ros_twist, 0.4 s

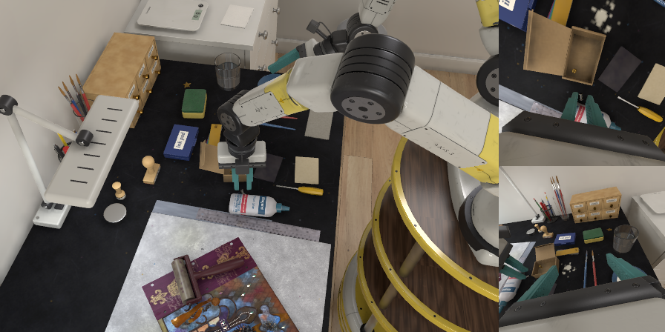R 608 -231 153, 77 16 -62, 20 -98 0, 110. L 648 31 40, 0 0 -100, -98 -21 0, 20. Camera 508 679 993, 11 -59 -80, -98 -18 -1

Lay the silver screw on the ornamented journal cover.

right_twist: {linear: {x: 0.000, y: 0.000, z: 0.000}, angular: {x: 0.00, y: 0.00, z: 0.00}}
right_gripper: {position: 0.110}
left_twist: {linear: {x: 0.001, y: 0.005, z: -0.051}, angular: {x: 0.00, y: 0.00, z: 0.00}}
left_gripper: {position: 0.020}
